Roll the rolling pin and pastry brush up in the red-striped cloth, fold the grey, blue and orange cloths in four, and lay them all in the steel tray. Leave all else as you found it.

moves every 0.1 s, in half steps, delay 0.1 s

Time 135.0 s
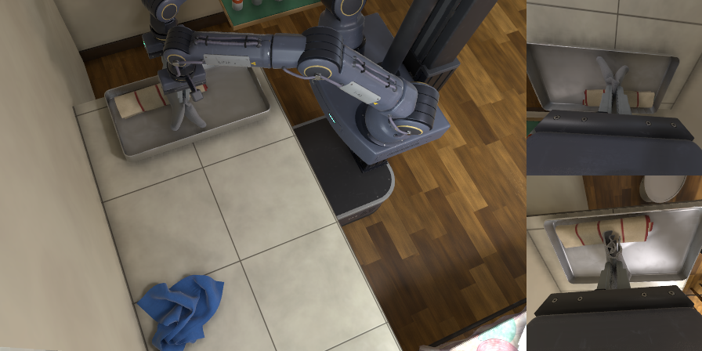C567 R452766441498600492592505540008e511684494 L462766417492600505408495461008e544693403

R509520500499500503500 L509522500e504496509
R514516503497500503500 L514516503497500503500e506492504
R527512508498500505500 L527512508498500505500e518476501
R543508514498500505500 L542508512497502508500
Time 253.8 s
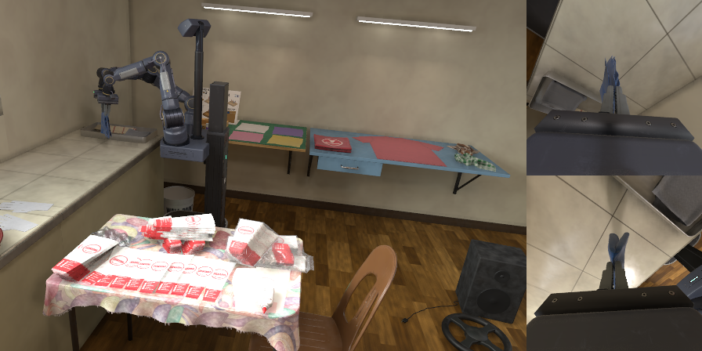C521 R263651864497599487588509546003e321596926 L273650843482597514412490454003e356566851

R438494569498524509500e493514522 L419494561497524508500
R433496572498524506500 L413494565497524508500
R434496571498524506500 L413496565498524506500
R437496570498524509500 L418496566498524506500
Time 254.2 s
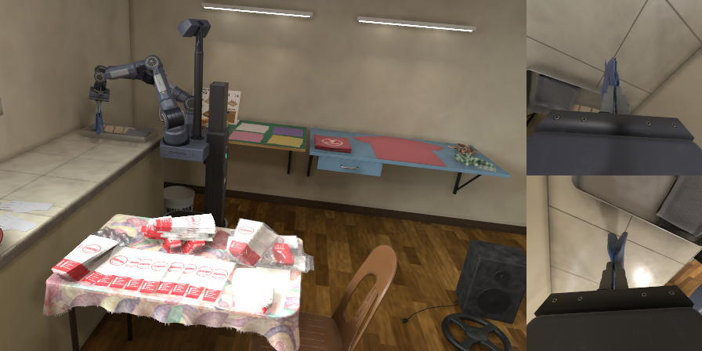C521 R246650881488598487595515527003e320600930 L252650859481597514405485473003e342575856

R445496569498524509500 L427496563497524508500
R455494569500526507500 L439496564498524509500
R466496565500524507500 L452498564498524509500
R477498563498518506500 L464498561498518506500
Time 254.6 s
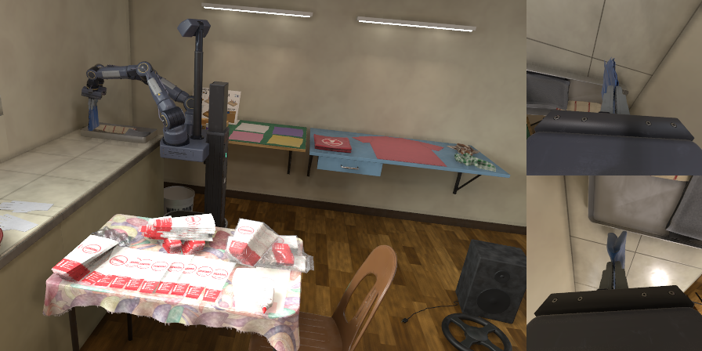C521 R236649896481598489597520510003e319601933 L239649873478596516403480491003e331585859

R487498560498512506500 L475498556498512506500
R490498560498512506500 L478498556499512504500
R492498557498510503500 L479498557499510504500
R493500555498510503500 L482500554499510504500
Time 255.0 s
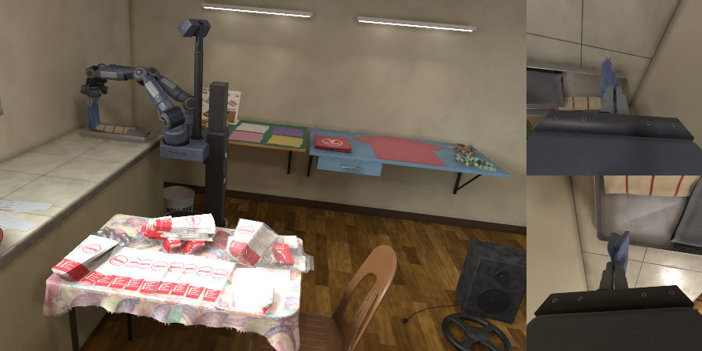C521 R234649907477597489597523503003e321601940 L234649884477596516403477498003e326593861

R493502555499510504500 L485500554499510504500
R495500554499510504500e504508531 L487500553499510504500
R496500552498510503500 L489502554498510506500
R499502552498510503500 L493504555496510505500
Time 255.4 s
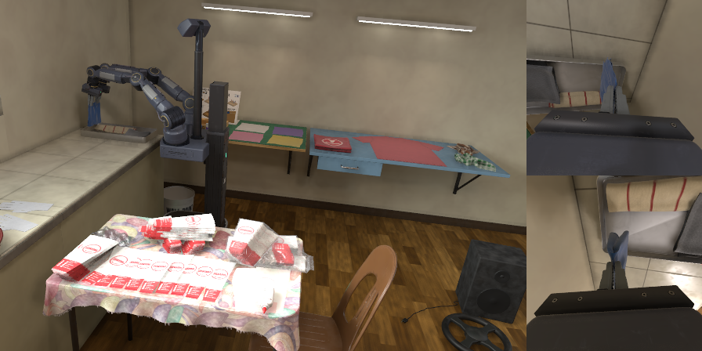C521 R232650919474596489597526495003e323601947 L231650896475595517404474506003e320601863

R500502550499510504500 L497504553498510503500
R501500528 L501502528
R502500507499502502500 L502500507502502501500
hold
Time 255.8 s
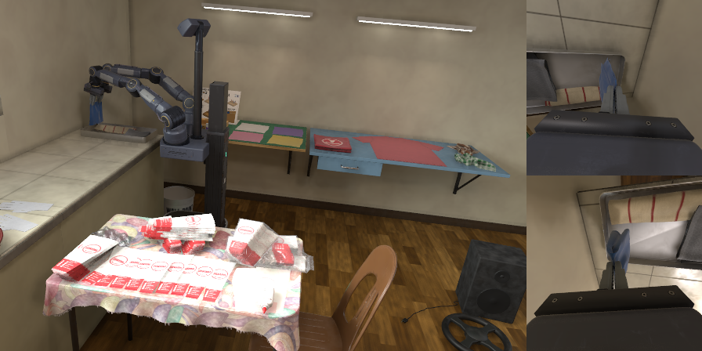C521 R232650926472595489596528491003e325601951 L230650904474595516404473510003e316609863

hold
hold
hold
R502498497
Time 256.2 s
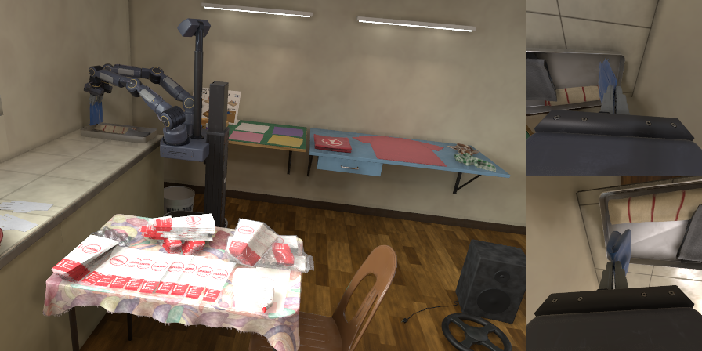C521 R232650926471595489596528490003e325601951 L230650904474595517404473510003e316609863

R502496494
hold
hold
hold
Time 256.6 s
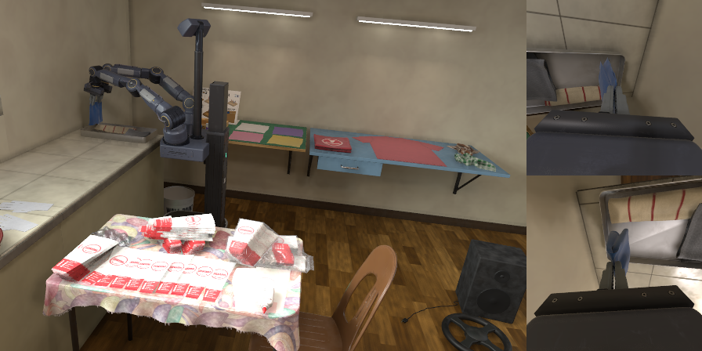C521 R232650926471595489596528491003e325601951 L230650904474595517404473510003e316609863

hold
hold
hold
hold
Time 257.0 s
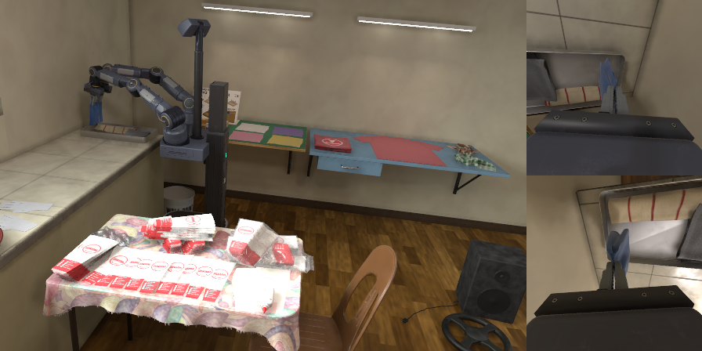C521 R232650926471595489596528490003e325601951 L230650904474595517404472510003e316609863

hold
hold
hold
hold
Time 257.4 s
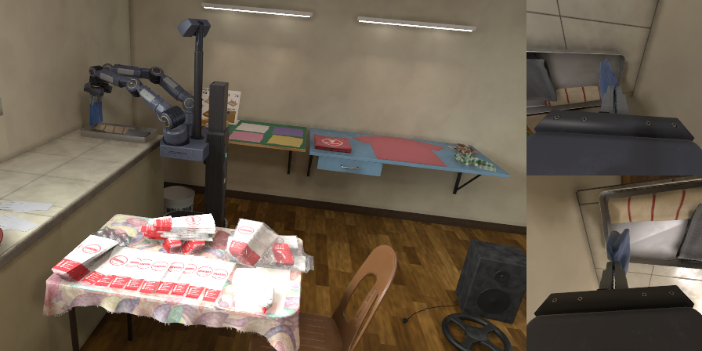C521 R232650926471595489596528490003e325601951 L230650904474595517404473510003e316609863

hold
hold
hold
hold
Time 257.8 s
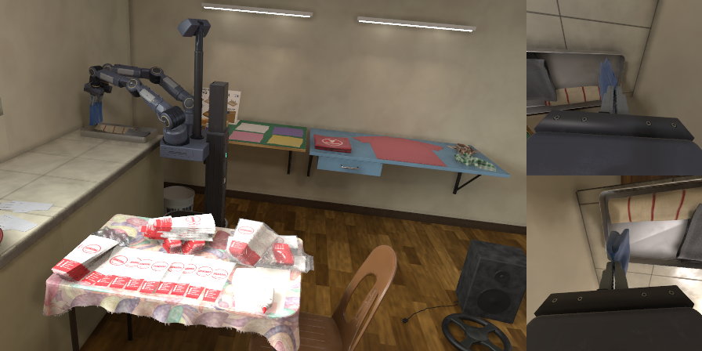C521 R232650926471595489596528490003e325601951 L230650904474595517404473510003e316609863

hold
hold
hold
R501500498 L502500497
R492508504500500503500 L492506501501500506500
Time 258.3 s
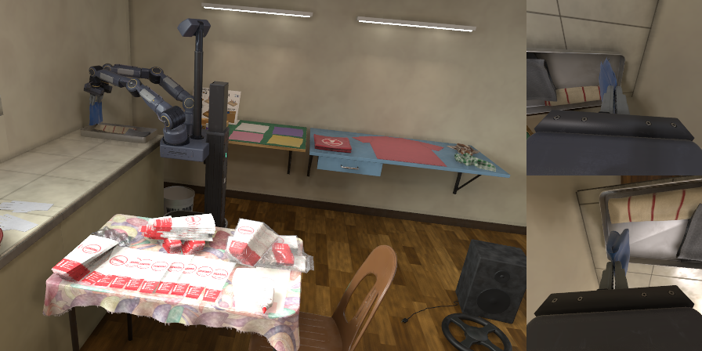C521 R232650926471595489596528491003e325601951 L229651904474595517405472510003e316609863

R480516510501500508500 L481516506501500508500
R476520512500502510500 L478520506501502508500
R480520510500502510500 L479522504501500508500
R484520508502500511500 L484520505502500511500
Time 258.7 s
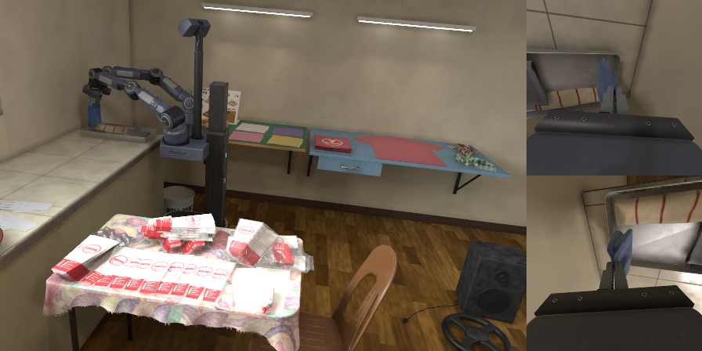C521 R226655929465593490593534490003e324603952 L224655905468593517407466510003e313615862

R488522506502500511500 L488522503502500511500
R494524505501500508500 L493522502502500511500
R496524502501500508500 L496524499501500508500
R500526500 L501524498501500506500
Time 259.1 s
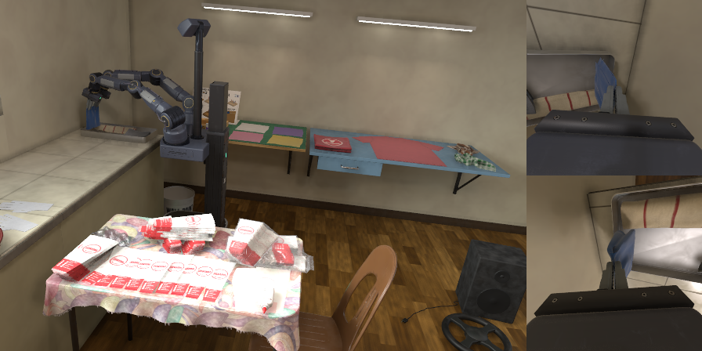C521 R225661930459591490591540491003e325604955 L222661906462591518409460510003e318611867

R503528500501502506500 L505528496499500504500
R508528499 L510528497
R511528498500500503500 L513528500500500503500e511492508
R517524498 L517526498
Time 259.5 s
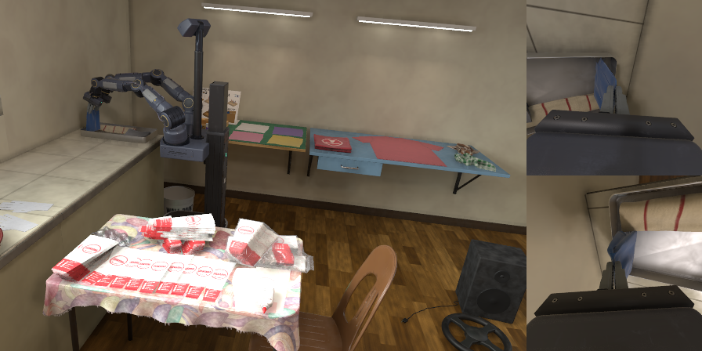C521 R226667930457590491590542490003e326605958 L223667906460590518410458510003e321609870

R524520495 L524520495
R531516496 L530518493
R534518495 L535516494
R535514494 L536516495
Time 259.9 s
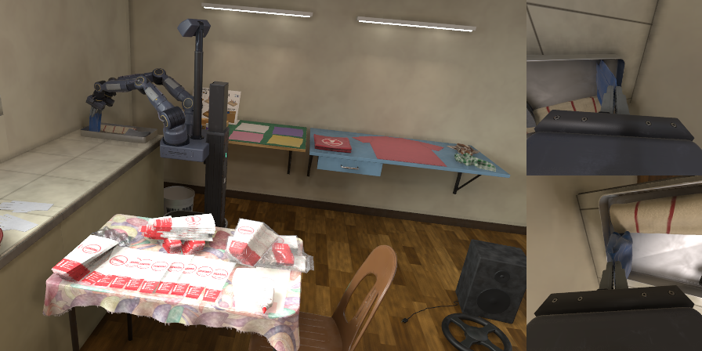C521 R231671930457590491590543490003e329603961 L229671906460590518410458510003e327604873

R535514494e514496518 L534514495
R534512495e514496518 L532510494
R534510495 L535510494
R535510494 L538512493
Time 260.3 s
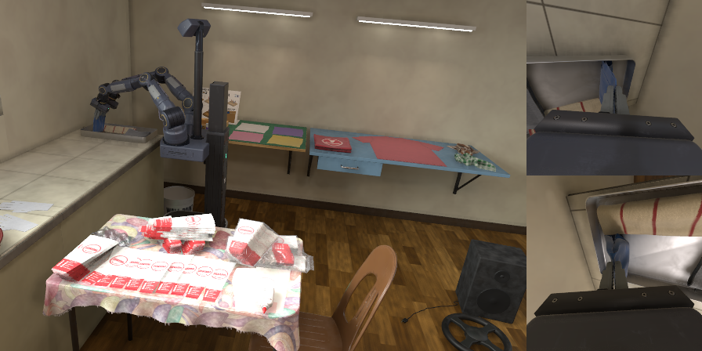C521 R238675929457590491590542490003e333600965 L236675905460590518410458510003e333599876

R535512494 L535512494
R536516495 L535516494
R536518495 L535518494
R535522494 L535520494
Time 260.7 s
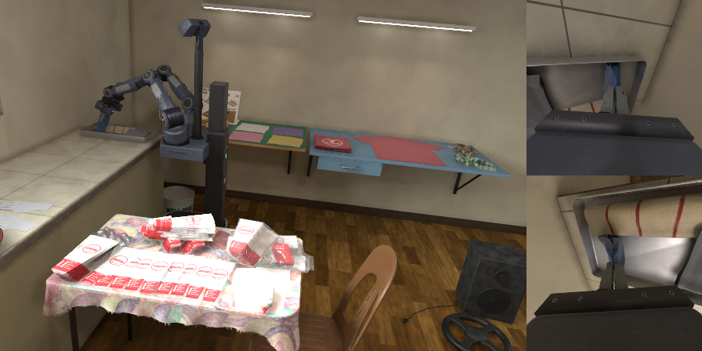C521 R246678928457590491590542490003e337597966 L243678904460590518410458509003e338596877

R535522494 L536522495
R535522494 L535524494
R534524495 L534526495
R532526497 L532526494
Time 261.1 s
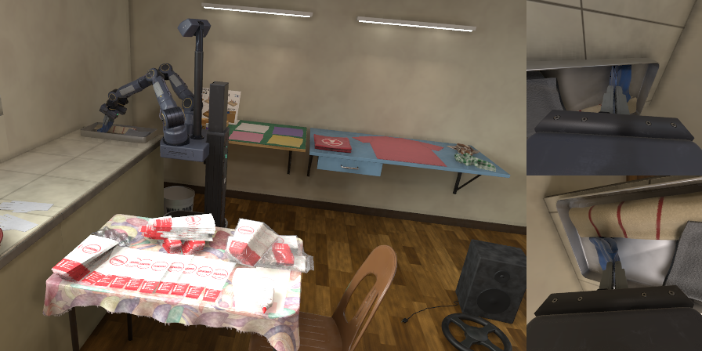C521 R253684927457590491590542490003e339595967 L251684903460590518410458509003e342594878

R531526496 L531526496
R529526494 L529524494
R529526494 L529528494
R526526495 L526526495
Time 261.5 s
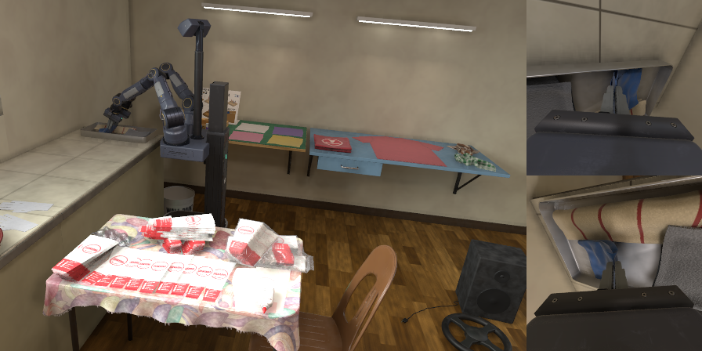C521 R259690927457590491590542490003e340594967 L257690903460590518410458509003e344593879

R524524495 L524524495
R521524496 L521522496
R518520496 L518522496
R518520496 L518520496
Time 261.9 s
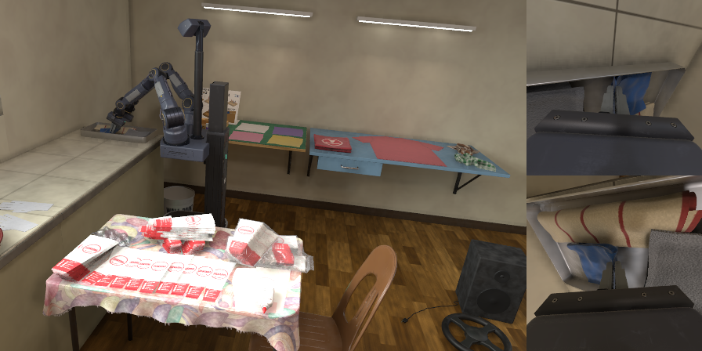C521 R263695926457590491590542490003e339593966 L261695902460590518410458510003e345593880

R517518498 L517520498
R515518496e495510504 L512518497
R512516497e495512504 L511516496
R507510498e496506502 L507508498e490500493
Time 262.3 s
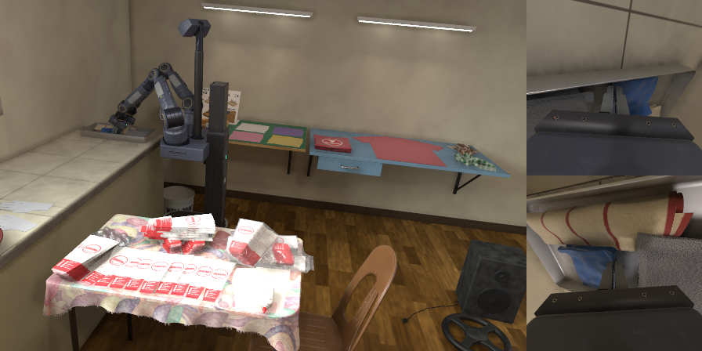C521 R266700926457590491590542490003e339594966 L264700902460590518410458510003e344594880

Re497502500 Le492498494
hold
hold
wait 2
L502498497
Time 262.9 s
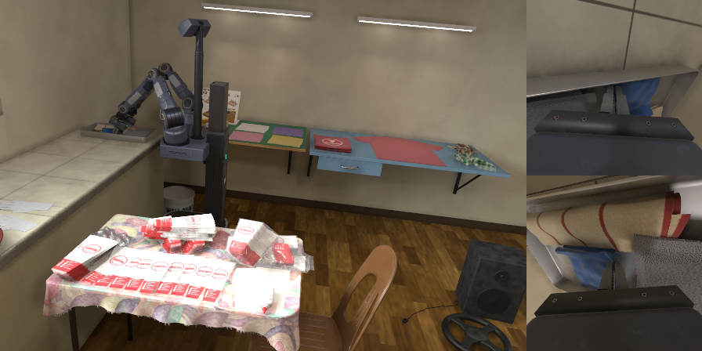C521 R267700926457590491590542490003e338595966 L264700902460590518410458510003e343593879

R500498500 L502500494
hold
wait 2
R504496498500500500519 L503496500500500500519
R507496498 L504496501
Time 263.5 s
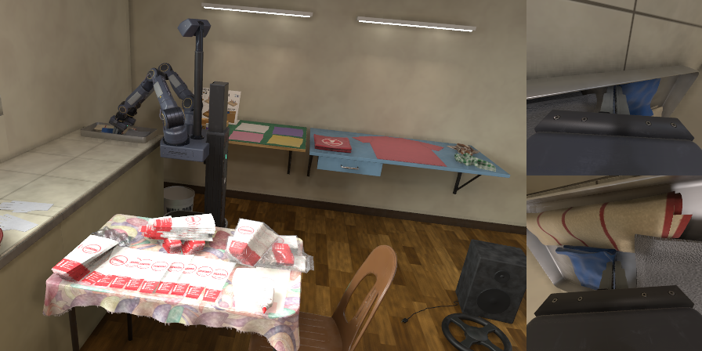C521 R266700926457590490590542490003e338595966 L264700902460590518410458509003e343593879

R508496499 L506496499
R508498496 L507496498
R507498498 L506496499
R507496498 L507498500
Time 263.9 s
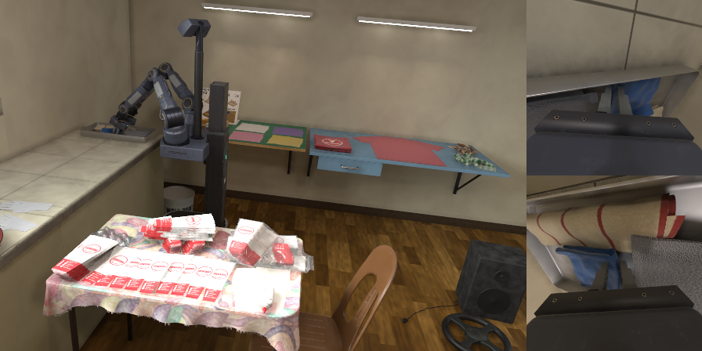C521 R268700926457590490590542490022e339594966 L265700902460590518410458510022e344593879

R507496498 L508498499
R507496498 L508494499
R511490498 L511488498
R514482501 L514482498
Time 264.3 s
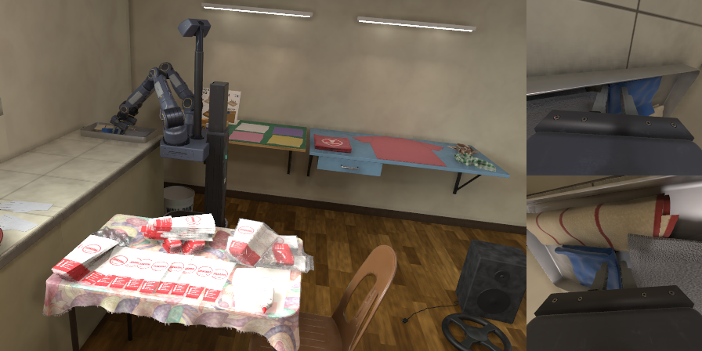C521 R269699926457590490590542490022e340592966 L266699902460590518410458510022e346591879

R516472499 L516474499
R517466498 L516466499
R517456498500500497500 L517456498500500497500
R514446498499500494500 L517448498499500494500
